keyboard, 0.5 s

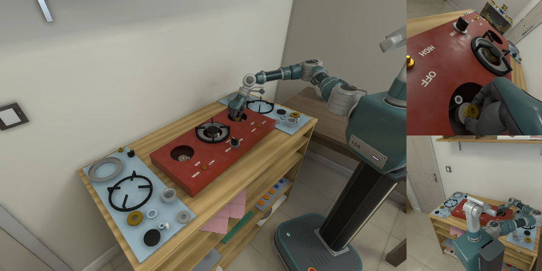R 172 653 996, 0 100 -1, -73 0 -68, 12, tips 15 29 124, 15 66 125, 7 45 68, -10 42 62, -21 41 56. Base. Camera 1558, -2 61 79, 100 4 0

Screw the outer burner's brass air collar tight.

> x1 thumb -17 2 0 index 15 -3 0 middle 0 0 1
